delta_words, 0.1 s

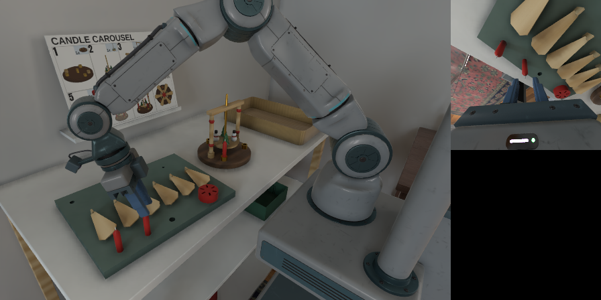R -165 396 456, 33 94 4, -10 0 99, 28. Base. Camera 504, 2 48 88, 100 -4 0

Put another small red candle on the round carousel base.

R down 9 tipaway 0 B500500500
